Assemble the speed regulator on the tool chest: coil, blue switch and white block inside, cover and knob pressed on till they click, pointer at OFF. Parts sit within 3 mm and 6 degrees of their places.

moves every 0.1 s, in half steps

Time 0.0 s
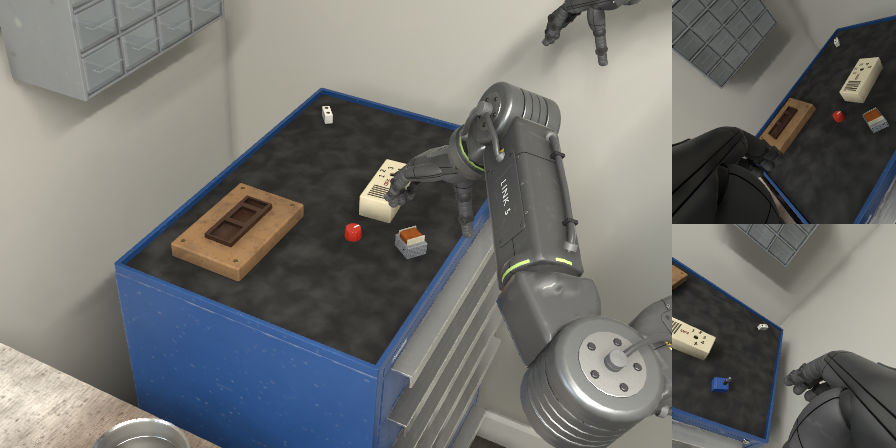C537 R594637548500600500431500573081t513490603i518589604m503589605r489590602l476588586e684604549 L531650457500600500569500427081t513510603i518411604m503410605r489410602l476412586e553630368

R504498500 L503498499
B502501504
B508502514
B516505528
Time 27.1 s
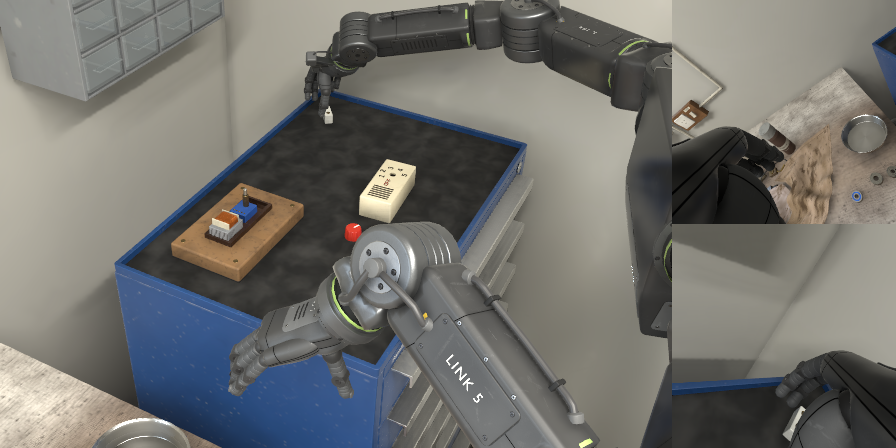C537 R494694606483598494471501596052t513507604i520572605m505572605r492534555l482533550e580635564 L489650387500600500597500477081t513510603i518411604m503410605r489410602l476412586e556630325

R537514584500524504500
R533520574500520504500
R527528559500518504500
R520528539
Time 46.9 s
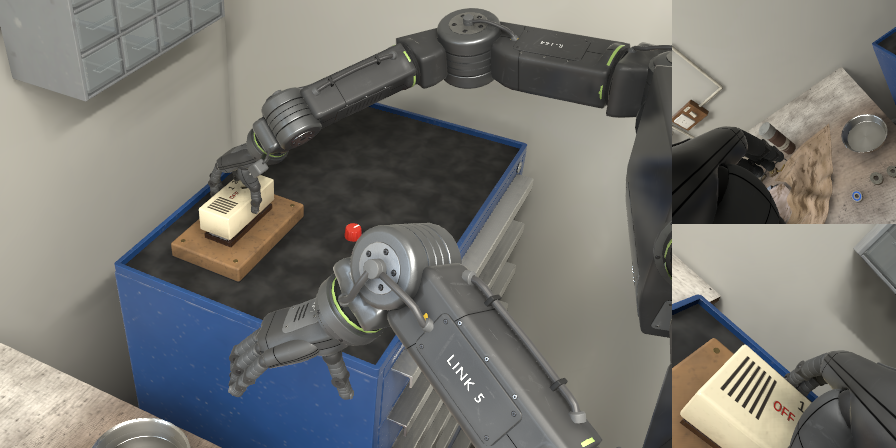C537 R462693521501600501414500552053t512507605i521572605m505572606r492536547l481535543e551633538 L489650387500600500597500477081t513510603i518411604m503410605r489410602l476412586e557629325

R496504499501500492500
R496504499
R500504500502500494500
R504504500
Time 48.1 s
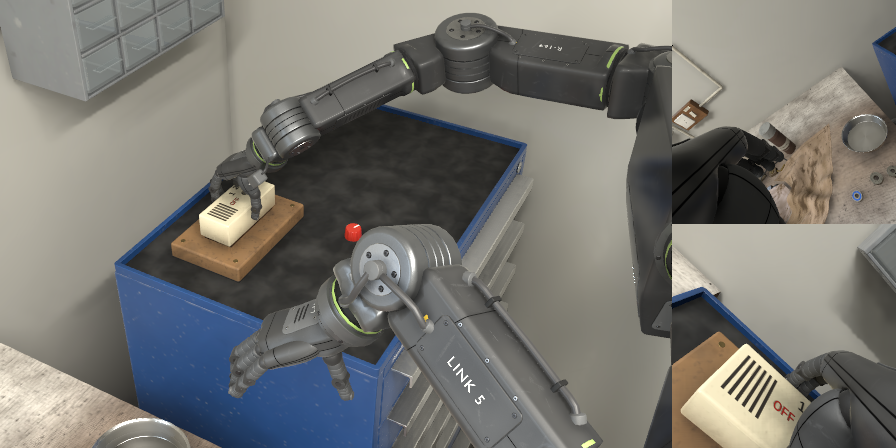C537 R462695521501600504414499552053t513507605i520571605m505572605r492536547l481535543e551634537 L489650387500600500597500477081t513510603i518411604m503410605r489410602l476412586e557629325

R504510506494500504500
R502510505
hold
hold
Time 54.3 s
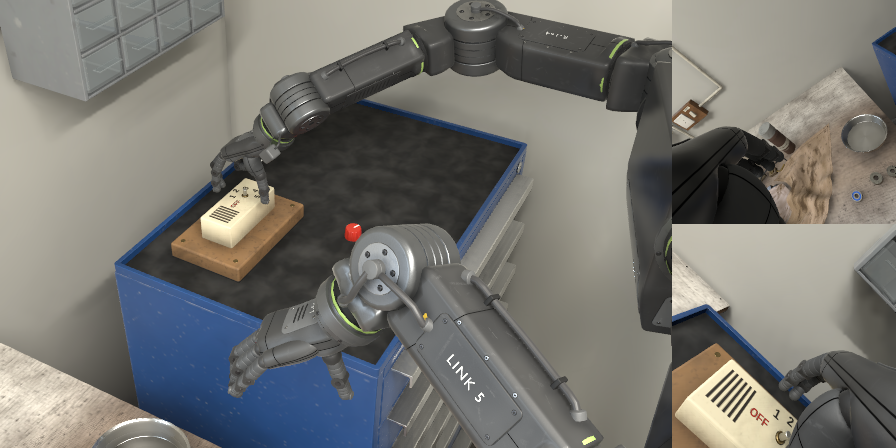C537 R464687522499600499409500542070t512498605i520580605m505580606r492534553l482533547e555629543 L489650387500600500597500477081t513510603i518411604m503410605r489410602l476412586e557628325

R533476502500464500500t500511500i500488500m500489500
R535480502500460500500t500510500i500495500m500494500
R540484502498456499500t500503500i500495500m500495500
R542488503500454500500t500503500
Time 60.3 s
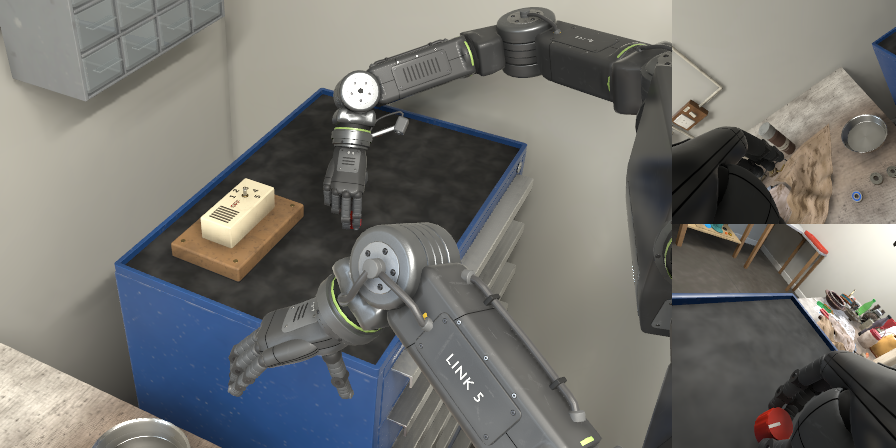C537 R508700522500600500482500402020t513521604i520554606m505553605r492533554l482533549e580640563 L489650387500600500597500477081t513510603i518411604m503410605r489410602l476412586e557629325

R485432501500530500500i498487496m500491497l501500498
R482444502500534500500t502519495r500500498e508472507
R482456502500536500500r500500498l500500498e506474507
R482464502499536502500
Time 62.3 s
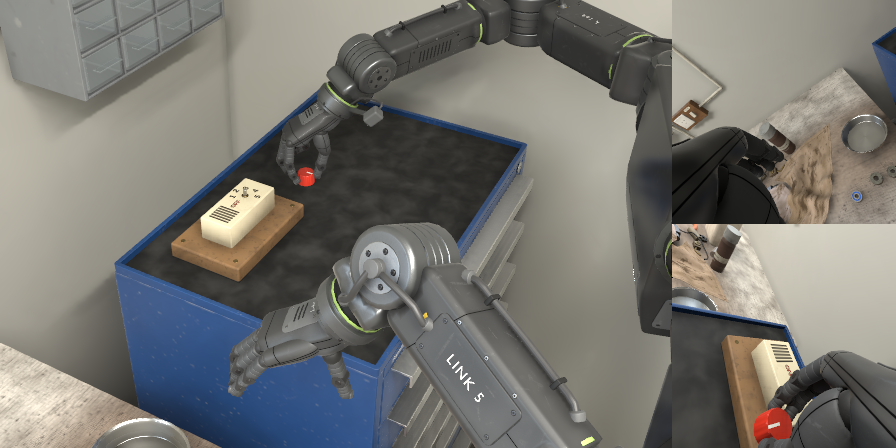C537 R488681524500600500402500483020t512521605i520553606m505552605r491536547l482535543e578627563 L489650387500600500597500477081t513510603i518411604m503410605r489410602l476412586e557629325

R471498502501552503500
R471498502500554500500
R471498502500554500500e459494472
R472498500500554500500
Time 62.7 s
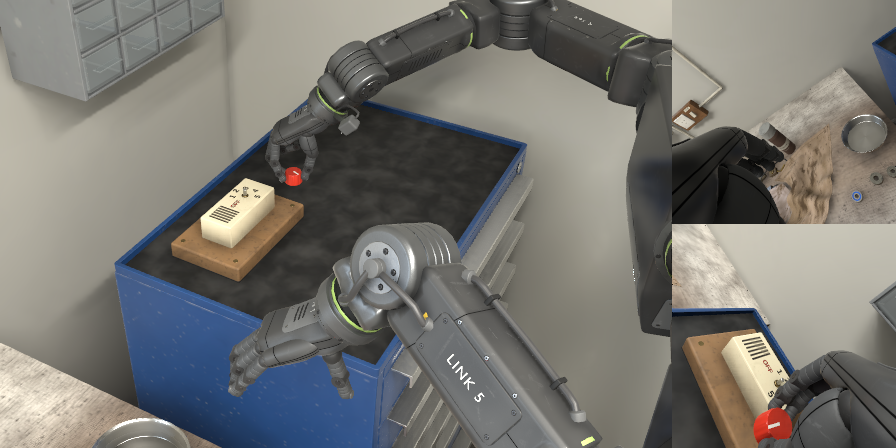C537 R483681524500600500401500512020t512521605i520553606m505552605r491536547l482535543e572627559 L489650387500600500597500477081t513510603i518411604m503410605r489410602l476412586e557629325

R472498500501552503500
R474498501502552501500
R473498503502552501500
R473498503502552501500
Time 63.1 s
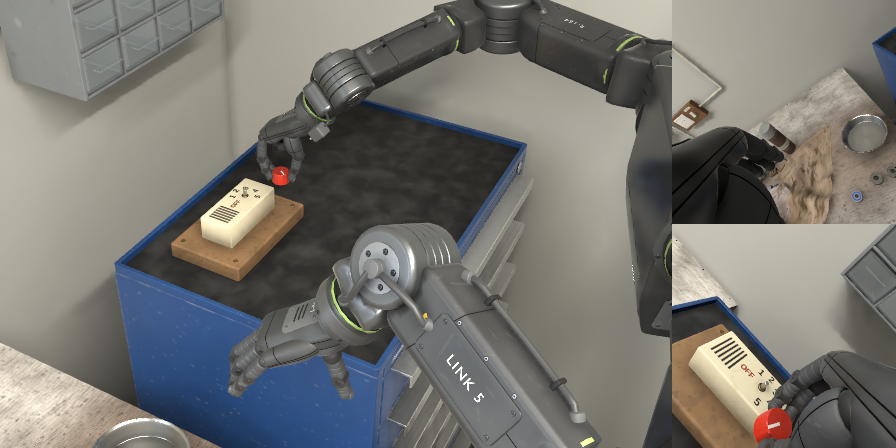C537 R479681525500600500408500539020t512521605i520553606m505552605r491536547l482535543e566627554 L489650387500600500597500477081t513510603i518411604m503410605r489410602l476412586e557629325

R473500503502552501500e453492455
R474500501502552501500e452478450
R473500503502552501500e449464443 Le497500501
R473500503502552501500e449462436
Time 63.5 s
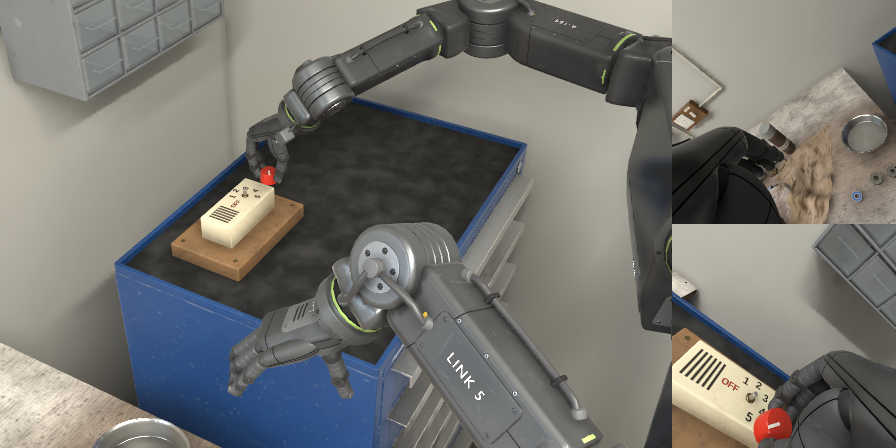C537 R474681525500600501423500564020t512521605i520553606m505552605r491536547l482535543e558624547 L489650387500600500597500477081t513510603i518411604m503410605r489410602l476412586e557628325

R473498503502550501500e452466433
R475496504500546500500e456472435
R480498503499540502500e461478439
R482498504502536501500e467482439
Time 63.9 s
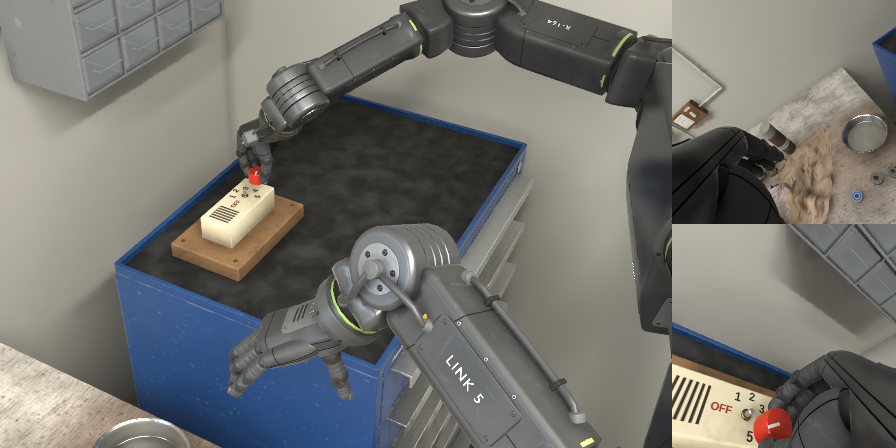C537 R469681525500600500442500582020t512521605i520553606m505552605r491536547l482535543e551619537 L489650387500600500597500477081t513510603i518411604m503410605r489410602l476412586e557629325

R484500503502534501500e469488440 Le497500501
R484500503502532501500e469494440
R484500503500532500500e471502440
R485502501500532500500i498487495m500493497
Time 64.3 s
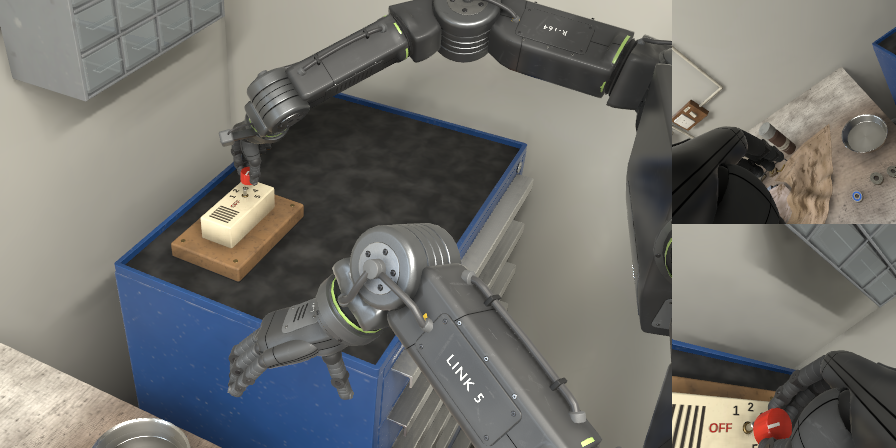C537 R466682526501600501458499591020t512521605i520553606m505552605r491536547l482535543e547618528 L489650387500600500597500477081t513510603i518411604m503410605r489410602l476412586e557629325

R487506500500528500500
R491516501502522501500
R496520500501516503500
hold
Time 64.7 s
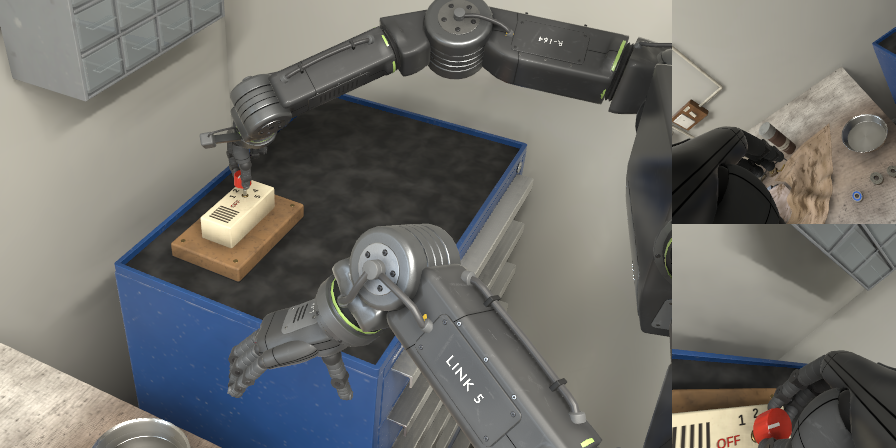C537 R464684525501600501471499596019t512521605i521553606m505552605r491536547l482535543e543621521 L489650387500600500597500477081t513510603i518411604m503410605r489410602l476412586e557629325

hold
hold
R504498501500500500500
hold
hold
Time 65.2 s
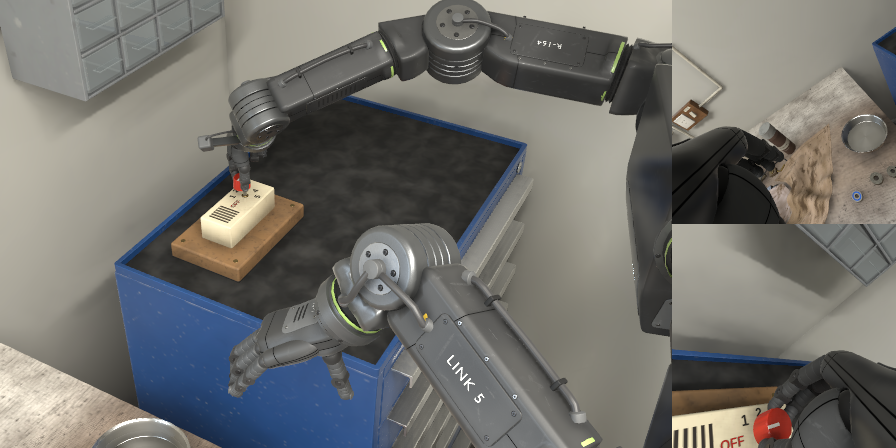C537 R464685526500600501473499596019t512521605i521553606m505552605r491536547l482535543e543622521 L489650387500600500597500477081t513510603i518411604m503410605r489410602l476412586e557629325

R507500505496506499500
R510500508494510498500
R509502510494510498500t504520494i497487495
R506504507
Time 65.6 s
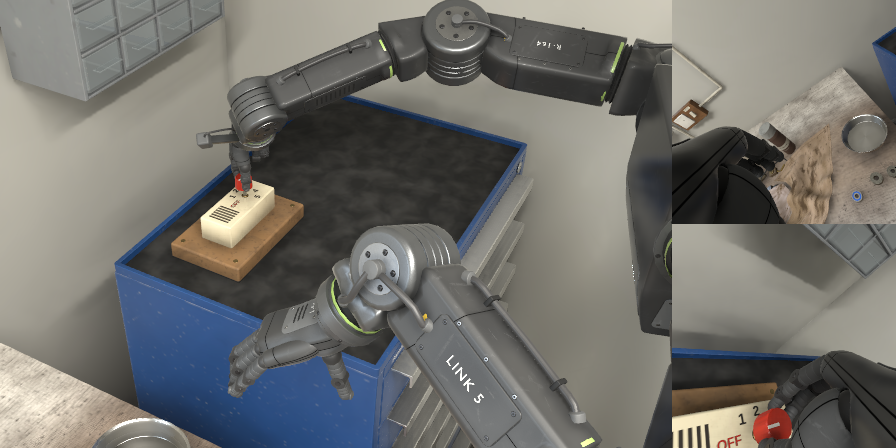C537 R465685526501600499477502597020t513521605i520553606m505552605r491536547l482535543e543622521 L489650387500600500597500477081t513510603i518411604m503410605r489410602l476412586e557629325

R503508503
R504510501
R504510501
R504510501
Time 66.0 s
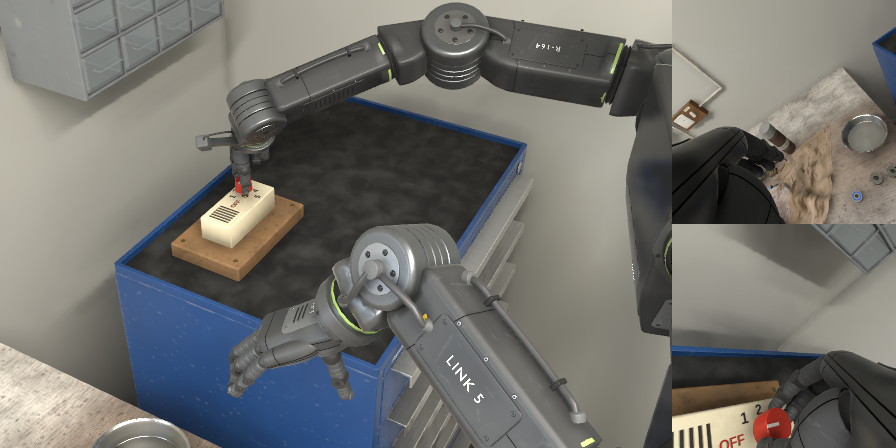C537 R465687526502600498477502597020t514520605i520553606m505552605r491536547l482535543e543624520 L489650387500600500597500477081t513510603i518411604m503410605r489410602l476412586e557629325

R506510502
R506508502
R506506502t502520494m500495498
R504504501
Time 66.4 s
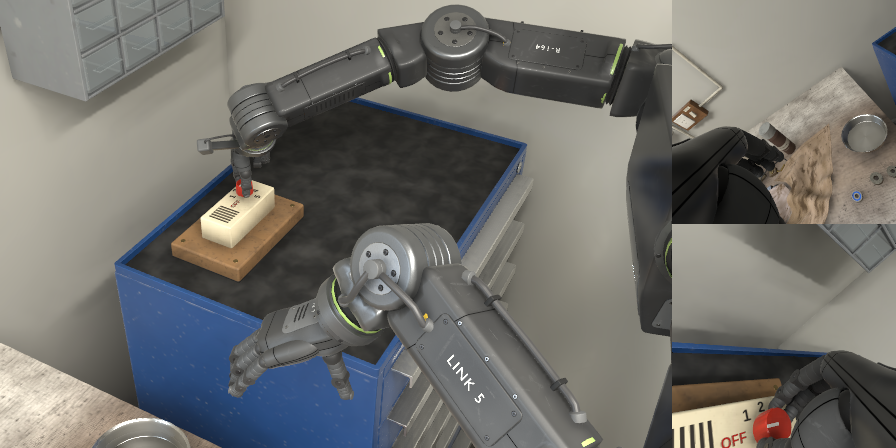C537 R465688526501600498477502597020t514520605i520553606m505552605r491536547l482535543e543625520 L489650387500600500597500477081t513510603i518411604m503410605r489410602l476412586e557629325

hold
hold
hold
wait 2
R505498504
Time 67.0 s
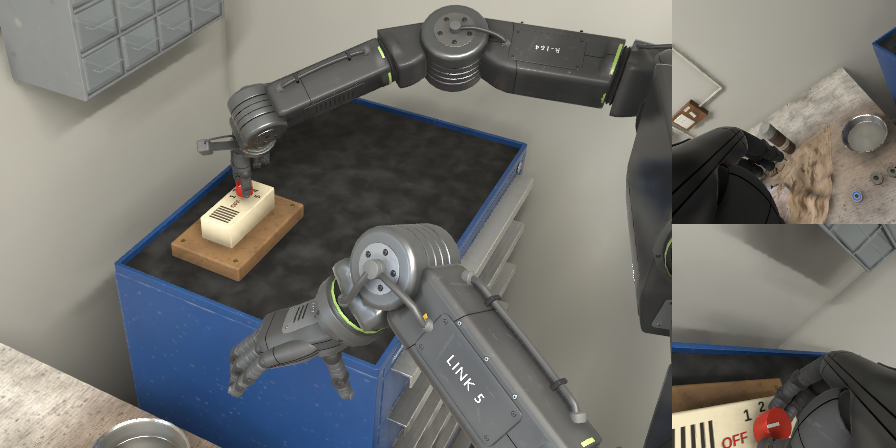C537 R465688526501600498477502597020t513520605i520553606m505552605r491536547l482535543e543625520 L489650387500600500597500477081t513510603i518411604m503410605r489410602l476412586e557629325

hold
hold
R506498502
hold
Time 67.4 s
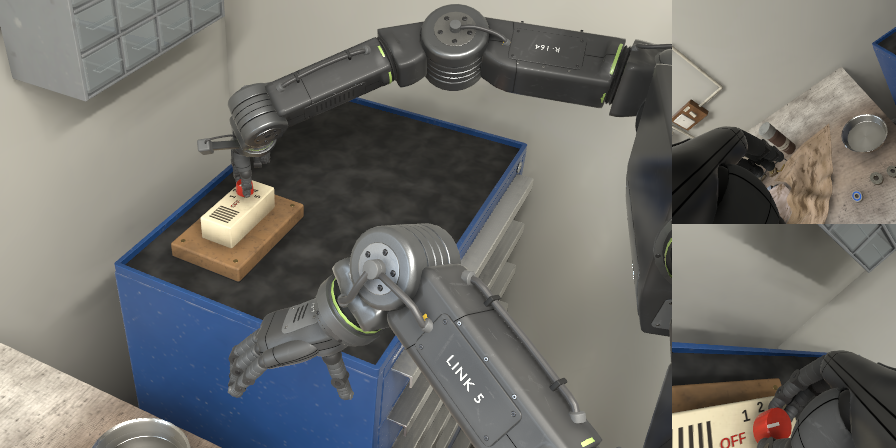C537 R465688527501600498477502597020t513520605i520553606m505552605r491536547l482535543e543624521 L489650387500600500597500477081t513510603i518411604m503410605r489410602l476412586e557629325

hold
hold
R504498501
R504500501500498500500t501521493
R504502501500494500500
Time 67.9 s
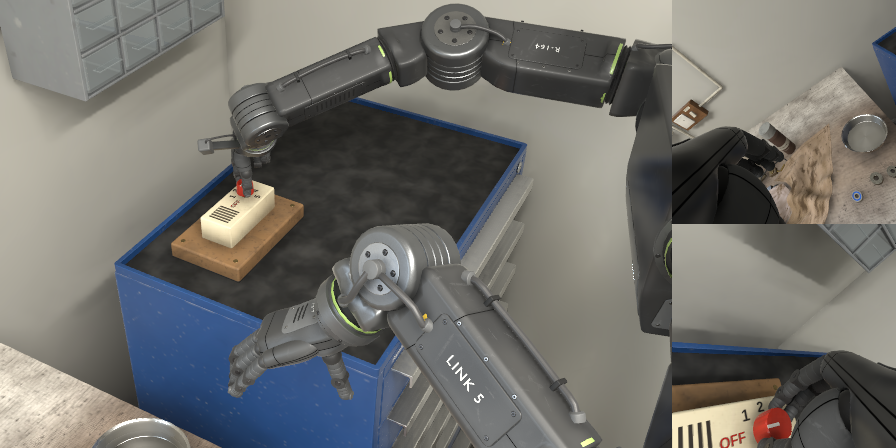C537 R465688527501600499477502597020t513521604i520553606m505553605r491536547l482535543e543624521 L489650387500600500597500477081t513510603i518411604m503410605r489410602l476412586e557629325

R502506501500492500500
R502510501
R504510501500496500500
Rt503520494i498486495
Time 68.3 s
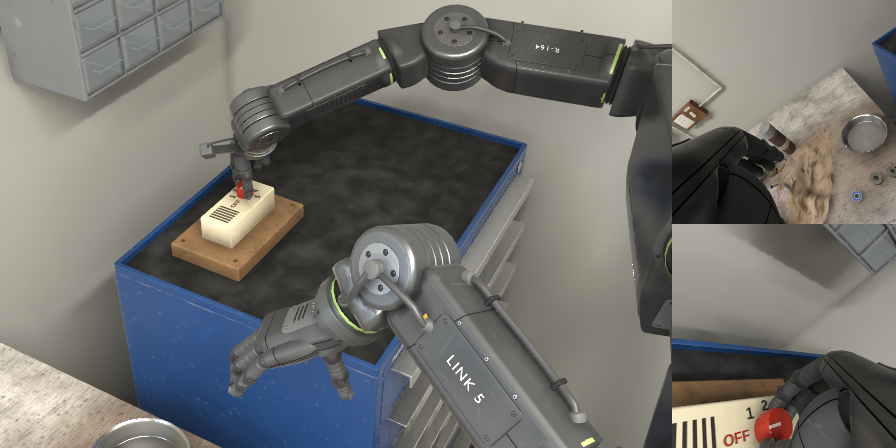C537 R465689527502600499474502596019t512521604i520553606m505553605r491536547l482535543e543625521 L489650387500600500597500477081t513510603i518411604m503410605r489410602l476412586e557629325

R504502501
R504496501
R504494501
hold
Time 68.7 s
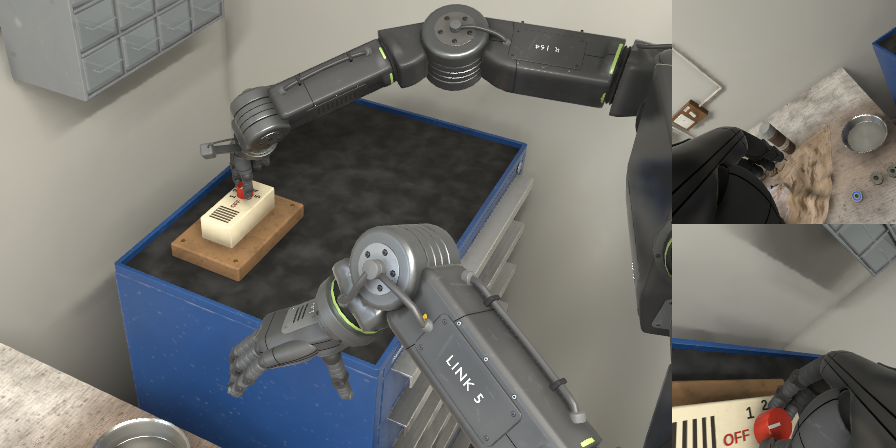C537 R465689527502600499473502596019t512521604i521553606m505553605r491536547l482535543e543625521 L489650387500600500597500477081t513510603i518411604m503410605r489410602l476412586e557629325

hold
hold
Rt504520494
hold
R504498501500502500500
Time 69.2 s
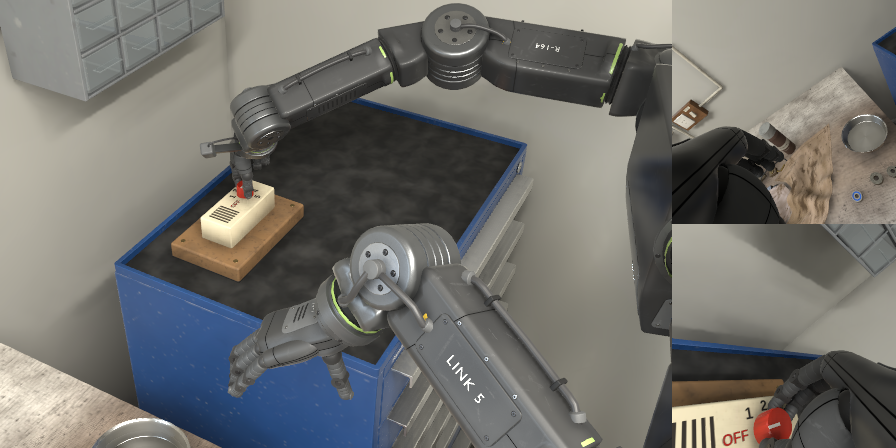C537 R465689527502600499473502596020t512521604i521553606m505553605r491536547l482535543e543625522 L489650387500600500597500477081t513510603i518411604m503410605r489410602l476412586e557629325

R504498501500510500500
R506498502500520500500
hold
R504498500498512499500
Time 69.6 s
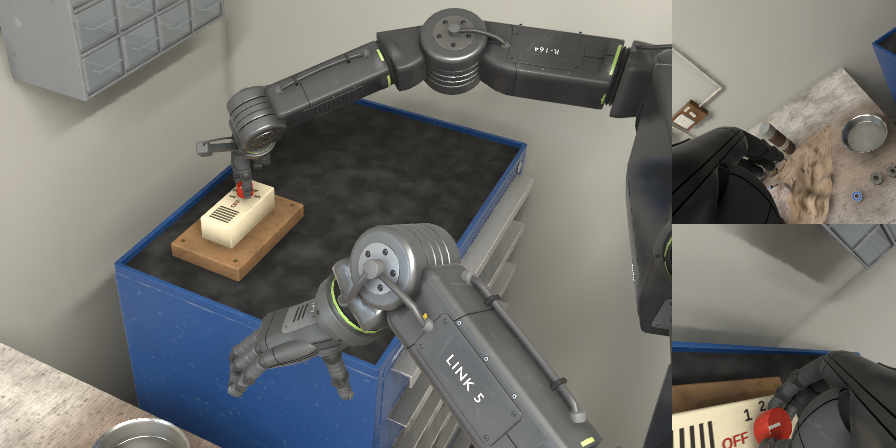C537 R465689527502600499480502598020t512521604i521553606m506553605r491536547l482535543e542626519 L489650387500600500597500477081t513510603i518411604m503410605r489410602l476412586e557629325

hold
Rt506520494i497486495m499493498
hold
hold
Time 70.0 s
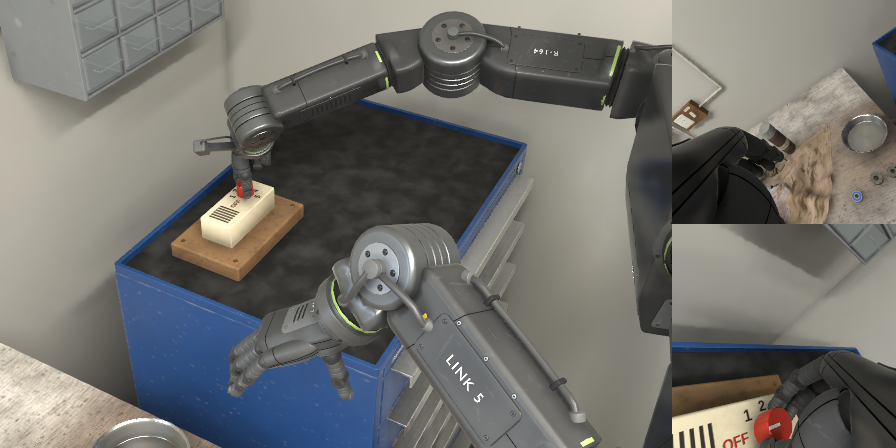C537 R465689527502600498483502598020t512521604i521553606m505553606r491536547l482535543e542626518 L489650387500600500597500477081t513510603i518411604m503410605r489410602l476412586e557629325

R506500502t503510498i498493498m500496499
R504502501t499500500i501500500m501500500
Rt499499500i500501500m501501500
R504500501t500499500i500502500m500502500
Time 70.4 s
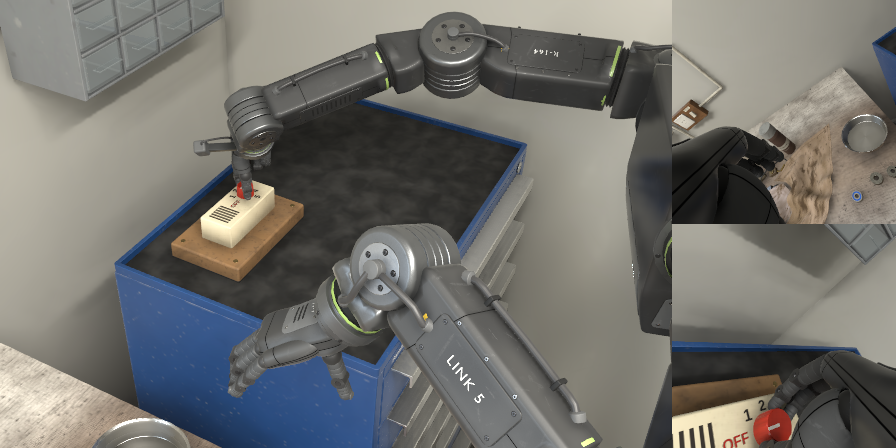C537 R465689527502600498483502598023t511519605i521554606m506554606r491536547l482535543e542627518 L489650387500600500597500477081t513510603i518411604m503410605r489410602l476412586e557629325

R504484501t500499500i500502500m500503500
R506466502t500498500i500503500m500503500e499476497
R510442502t501493500i500509500m500509500r500500502l500500501e504448501
R519424501t501492500i499511500m500511500r500499503l500498504e509426505
